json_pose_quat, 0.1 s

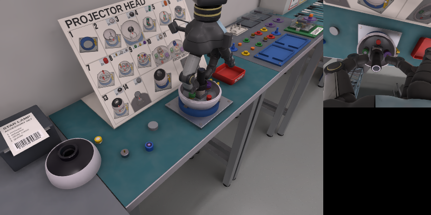R 553 -382 86, 0 0 -100, -1 -100 0, 40, tips 0 -33 157, 30 125 157, 0 30 160, -30 123 158. Camera 313 72 439, 49 -57 -66, -78 -62 -4
{"arm": {"position": [0.553, -0.382, 0.086], "rotation": [0.000, -1.000, 0.004, 0.001], "gripper": 0.040, "thumb": [0.000, -0.033, 0.157], "index": [0.030, 0.125, 0.157], "middle": [0.000, 0.030, 0.160], "ring": [-0.030, 0.123, 0.158]}}

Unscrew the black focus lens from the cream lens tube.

{"arm": {"position": [0.552, -0.382, 0.085], "rotation": [0.001, -0.972, 0.233, 0.001], "thumb": [0.000, -0.033, 0.158], "middle": [0.000, 0.031, 0.160], "ring": [-0.030, 0.125, 0.157]}}
